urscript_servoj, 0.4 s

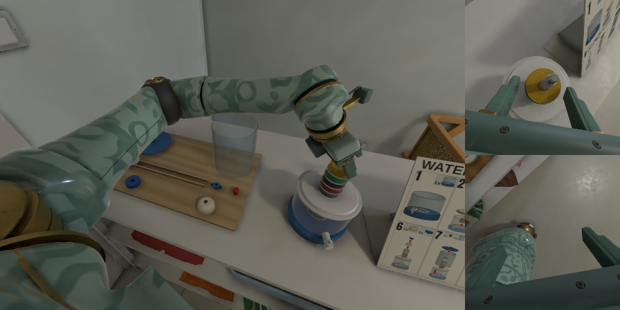R joints 21 79 -55 120 76 -72 74, 297 -386 736, 0 0 -100, -13 -99 0, 110. L joints 94 31 -79 105 -134 83 9, 554 33 1028, 42 -38 -83, -68 -74 0, 65. Torso joints 295. Base. Head 36 42. Camera 151 49 1337, 60 44 -67, 59 -81 0
servoj([0.3724, 1.3841, -0.9644, 2.1016, 1.3213, -1.2602, 1.2862]) # right
rq_move(0) # right
servoj([1.6421, 0.5403, -1.3803, 1.8351, -2.3360, 1.4423, 0.1604]) # left
rq_move(105) # left
set_torso([0.295])
set_base([0.000, 0.000, 0.0000])
set_head([0.6316, 0.7385])

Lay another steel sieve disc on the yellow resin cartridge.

servoj([1.7038, 0.7811, -1.3435, 2.0536, -2.3567, 1.5685, 0.2857]) # left
set_head([0.6299, 0.7392])
